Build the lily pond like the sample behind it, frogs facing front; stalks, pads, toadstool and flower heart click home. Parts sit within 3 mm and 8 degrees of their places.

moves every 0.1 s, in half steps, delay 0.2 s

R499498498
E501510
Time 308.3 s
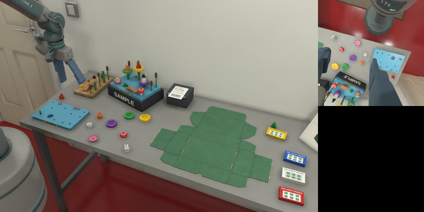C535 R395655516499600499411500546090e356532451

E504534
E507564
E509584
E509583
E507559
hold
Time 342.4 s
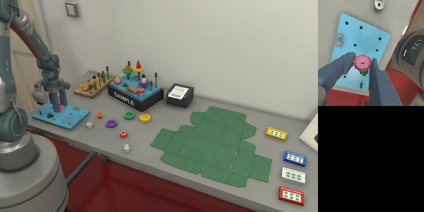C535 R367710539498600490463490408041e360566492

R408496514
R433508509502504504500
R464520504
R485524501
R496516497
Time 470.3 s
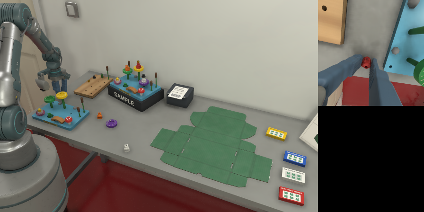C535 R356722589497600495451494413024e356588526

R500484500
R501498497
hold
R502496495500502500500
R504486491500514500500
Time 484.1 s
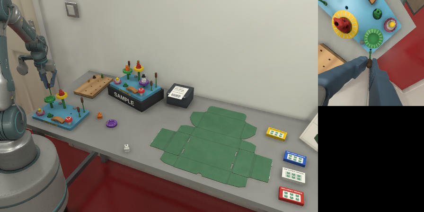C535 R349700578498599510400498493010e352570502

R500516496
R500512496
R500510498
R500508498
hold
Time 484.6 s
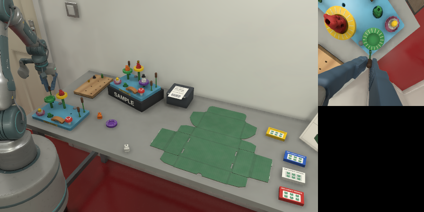C535 R349704578498599510400498493010e352572504

hold
hold
R500500498
R500502498500500502511
R500502498
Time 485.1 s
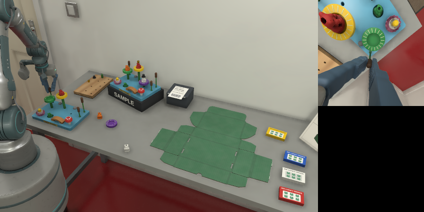C535 R349706578498600510400499493010e352572505

hold
hold
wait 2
R498494498
R498480498
R500464498
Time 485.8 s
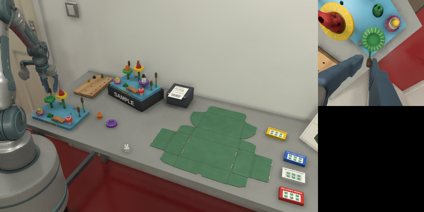C535 R349706578497600510400498493022e352572506

R504454500
R510452507
R523464522500504500500
R538480537500506500503
R557498557498508500500
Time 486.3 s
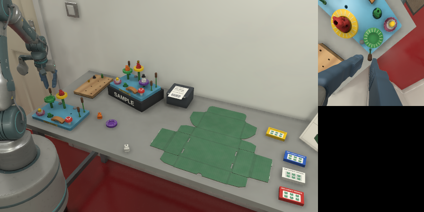C535 R349699579497599510400498493022e353570501

R569506571498508500500
R576510578498508500500
R577510579500510500500
R576510578500510500500
R575510579500510502500
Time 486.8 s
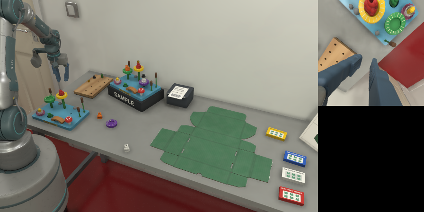C535 R363698594497600508400497500025e359576512

R577512579500510502500
R576512580500510500500
R576510579500508500500
R575510578500508500500
R574510577500510500500
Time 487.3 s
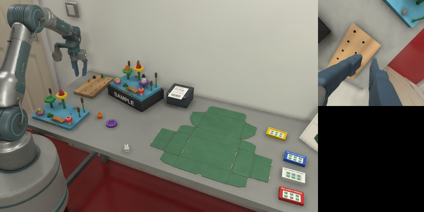C535 R383702615496600507400496509025e368591528

R571510576500510500500
R564508568500508500500
R555508556500506500500
R539504540502506500500
R527502526502504500500
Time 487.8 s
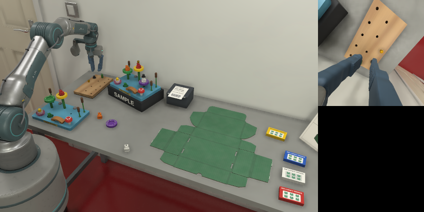C535 R401705635496600505401495516025e378615542

R514496512
R505498503
hold
hold
R496516499
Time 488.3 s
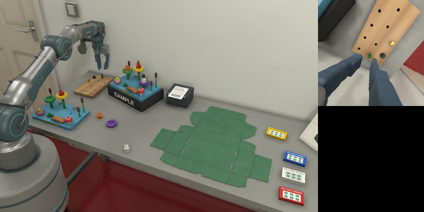C535 R407706642496600505402495519025e382629547

R492536500
R492556502
R496558499
R498550498
R499532496
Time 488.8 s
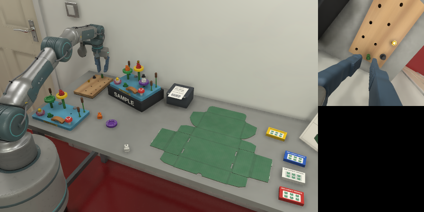C535 R406713642496600505402495519025e382632548

R501514496
R505502495
hold
hold
hold
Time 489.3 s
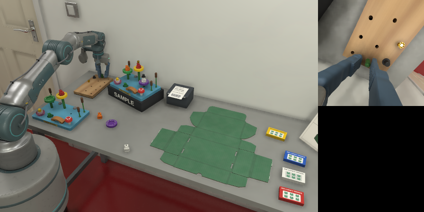C535 R406721642496600505402495519025e382635549

R499496496500500500475
hold
hold
hold
hold
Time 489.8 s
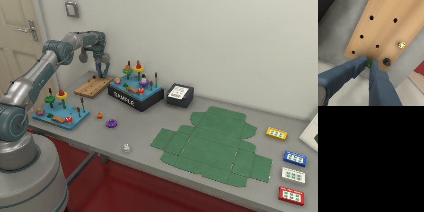C535 R406721642496600505402495519011e382635549

hold
R501490496
R501478496
R499462496
R499450494
R499456494
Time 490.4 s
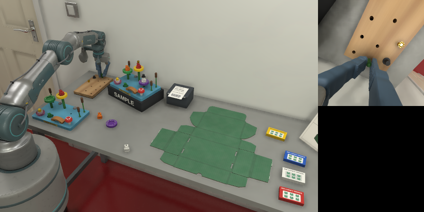C535 R406718642496600505402495519011e382634549

R499474494
hold
hold
R496496480500494500500
R490490461500486500500
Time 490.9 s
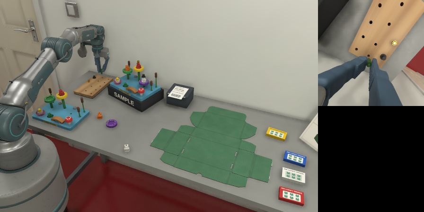C535 R406712642496600505402495519011e382631548

R482484434502476500500
R477480414500468502500
R474480400500462502500
R472480397498460502500
R469480393498460500500
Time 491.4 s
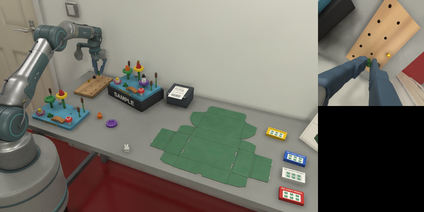C535 R403710631495600506400495504011e380613541

R469478392498458500500
R470478391498458502500
R471480394498458501500
R471480393496460501500
R470480392496460500500
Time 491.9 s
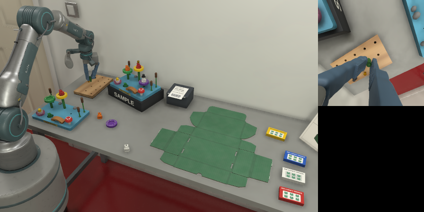C535 R395705605493600504405495468011e376589524

R469480392497458501500
R470480394497458501500
R472480394497458500500
R471480393497458500500
R472486396497460500500
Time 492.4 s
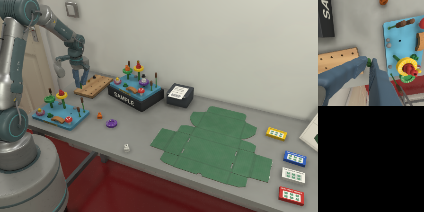C535 R388700578492600500423494436011e371575507

R473494404497462500500
R479516428498472501500
R485538450498480501500
R491562466498486501500
R493570472497488499500
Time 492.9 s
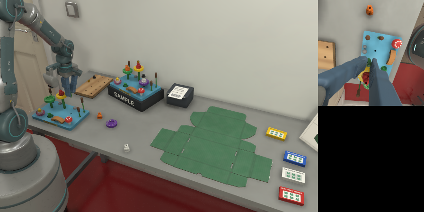C535 R381699554492600497448494415011e366566492

R496560480
R498540487500496500500
R499520494
hold
R499498498
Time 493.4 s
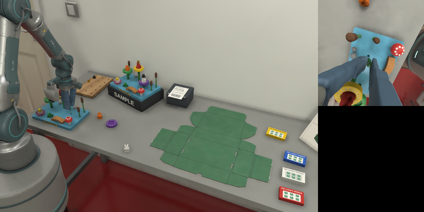C535 R379714548492600495456492410011e368570500

hold
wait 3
R500498500
hold
hold
hold
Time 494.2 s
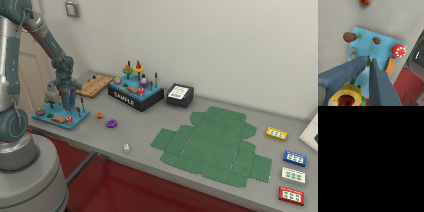C535 R379715548492600495456492410011e368570500

R499508498
R500518500
R500520500
R500514500
R501510497
R501510497
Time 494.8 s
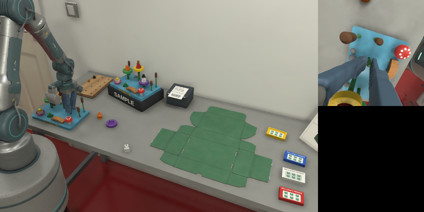C535 R379718548492600495456492410011e369572503

R499510498
R499510498
R499510498
R499512498
R499516498
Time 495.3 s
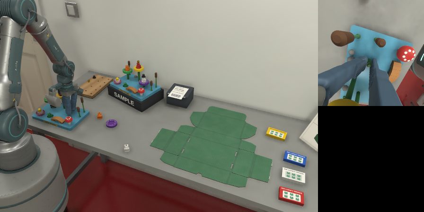C535 R379721548492600495456492410011e370574505

R499520498
R499522498
R499520498
R499508498
R498494496
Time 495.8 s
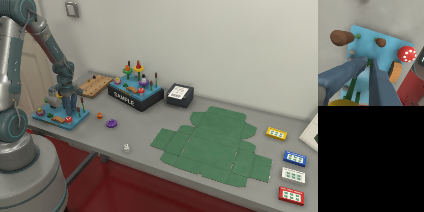C535 R380721548493600496456493410011e370574506

R498492496
hold
hold
R498494496
R501496497498500501511
hold
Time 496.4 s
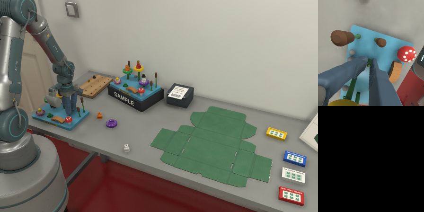C535 R379721548493600496456493410011e370574505

hold
R500498500
R500498500
R499498498
R499494498
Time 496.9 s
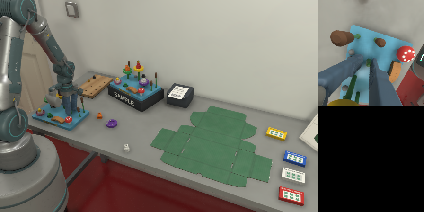C535 R379721548492600495456492410022e370574506

R498480496
R500462496
R507440492
R517422489500500500540
R525414488500500500540
R531418485499500498540
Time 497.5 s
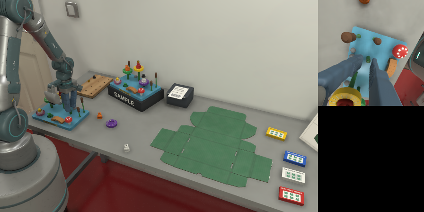C535 R380714547492600495456492410022e369570500

R544444481499500498540
R560474473497500499523
R580500463
R595512458496500497500
R601522452496500497500
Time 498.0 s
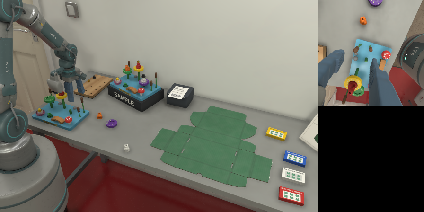C535 R391698542492600494456492410066e370565486

R601534452496500497500
R600540455496500496500
R599540456
R587534459
R574528466498500496500
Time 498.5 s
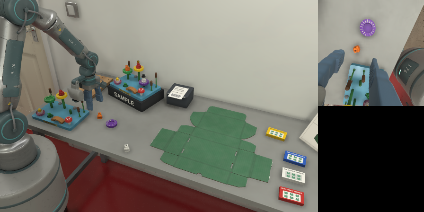C535 R414705532493599492456490411066e380568488

R552520474
R537514484498500496500
R516506492
hold
R497498499499500498500
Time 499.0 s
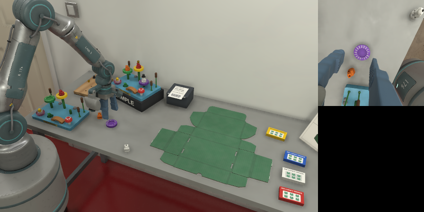C535 R431712525494599491456489411066e392573490

R497498499
R497502499
R497516499
R496534497
R498548496
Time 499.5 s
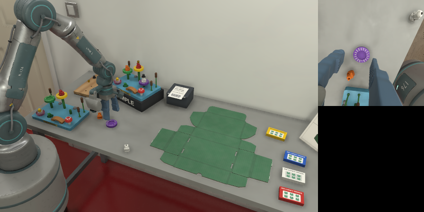C535 R432713524495599490456489411066e393573491

R498552496
R496544497
R497530499
R498514501
R501502502
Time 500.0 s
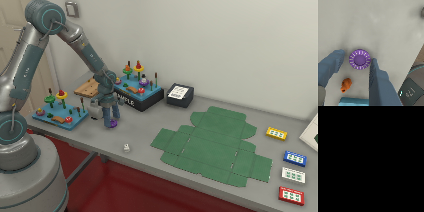C535 R432724524495599490456489411066e398578496

hold
R498496501
hold
R497498499500500500460
R499498498500500500460
R499498498500500500460
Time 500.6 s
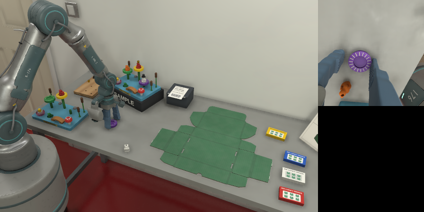C535 R432726525495599490456489411066e399579497

hold
R497498499500500500460
R497498499500500500490
R497492499500500500490
R497480499500500500490
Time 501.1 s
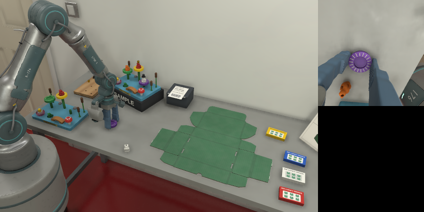C535 R432726524495599490456489411053e399580497

R497464499
R497452499
R497458499
R497476499
hold
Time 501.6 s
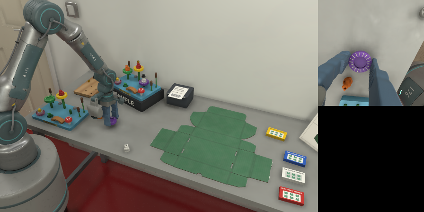C535 R432720524495599490456489411053e396576494

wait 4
R497498499
hold
hold
R484490504500502500500
R467480510500504500500
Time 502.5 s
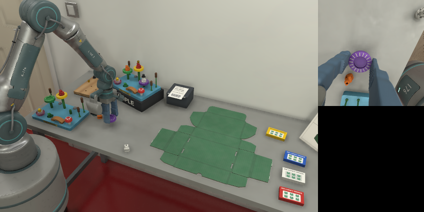C535 R432717524495599490456489411053e395575493

R448468517501506497500
R433458523502508499500
R420450529500510500500
R411446533501512502500
R404442534501512502500
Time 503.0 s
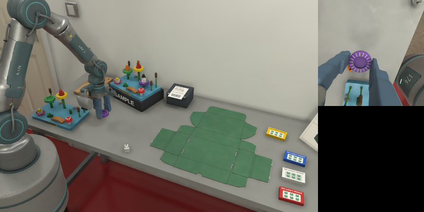C535 R421711528495599491451490413053e387571491

R403442533501512502500
R405448534501512502500
R407460533501514502500
R400476535501514502500
R397494535501514502500
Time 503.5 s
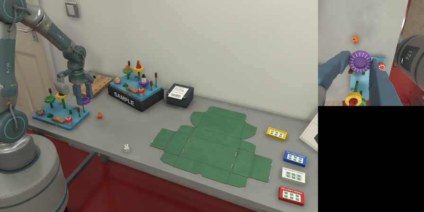C535 R396697538495600491441490420053e369564484

R412516533502512503500
R435534524503508503500
R463550512
R485560505501502502500
R497552500
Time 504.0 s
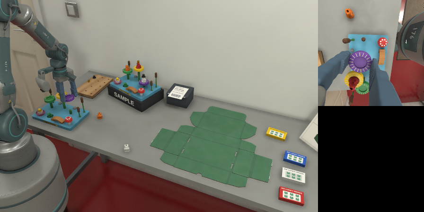C535 R376702545494600492435490425053e364565490

R499538498
R499518498
R500506497500500500500
hold
R502496499
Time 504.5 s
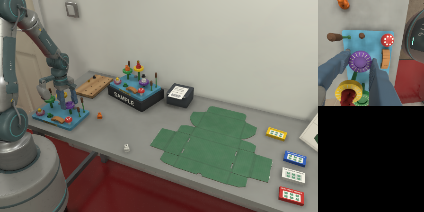C535 R376711545494600493434490425053e365568497

R502498499
R502508493
R504518489
R503520492
R502514496
R500510497
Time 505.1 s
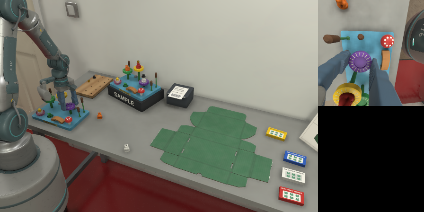C535 R376713544494600492434490425053e366569498

R499506498
R499506498
R500508497
hold
hold
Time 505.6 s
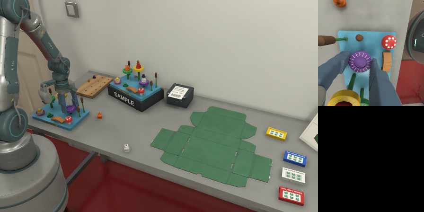C535 R377716544494600492434490425053e367570500

R502510499
R502516499
R500522497
R500528497
hold
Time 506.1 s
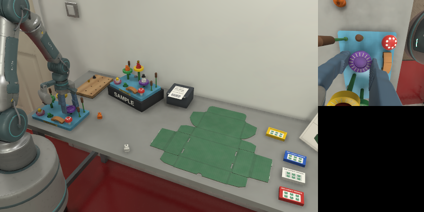C535 R377716544495600494434492425053e367570501

R502522499
R500508497
R500492497
R500490497
R500490497
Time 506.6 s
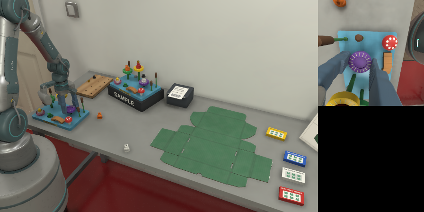C535 R377717544494600493434491425053e367570501

hold
hold
hold
hold
R499498498
R499506498500500500513
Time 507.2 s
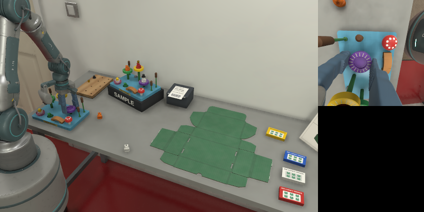C535 R377716544494600492434490425053e367570500

hold
hold
hold
hold
R499496496
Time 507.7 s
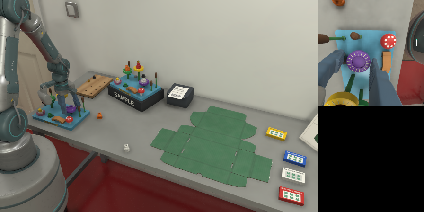C535 R376717544494600492434490425066e367571501

R498492494
R499478496
R500462500
R501442510500506500500
R502424520500510500460
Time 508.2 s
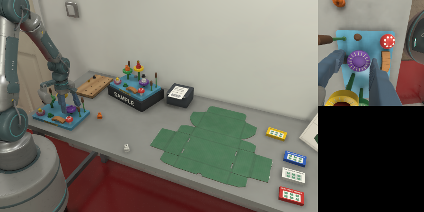C535 R376715544494599492434490425066e367570500

R503408530500514500460
R503402535499516501460
R504422538499518501476
R507448542499520501500
R508476558499526501500
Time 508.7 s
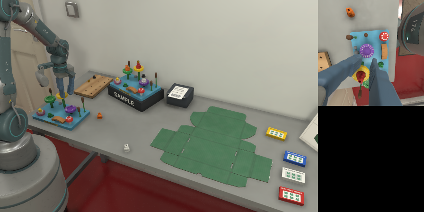C535 R377694551493599493427490433021e363565489

R510492576500534503500
R510510587499538504500
R510518588499538504500
R509524587499538502500
R509524588501540503500
